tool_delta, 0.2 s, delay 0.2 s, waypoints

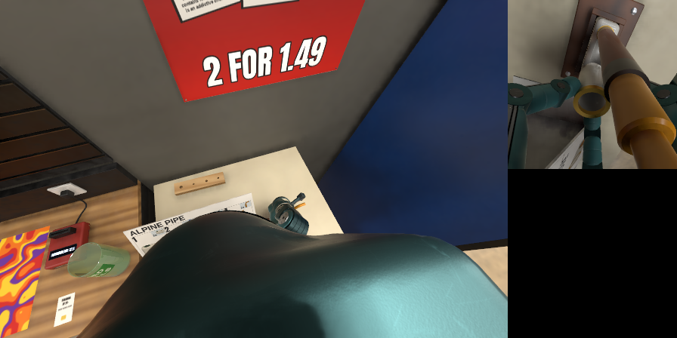R 97 734 187, 0 100 1, 12 1 -99, 26, tips 0 -22 151, 19 11 151, -18 10 151. Base. Camera 856, 0 87 50, 100 0 0

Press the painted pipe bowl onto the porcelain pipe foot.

R500500500500500499486t500503498i495497498m505497498 B500500500
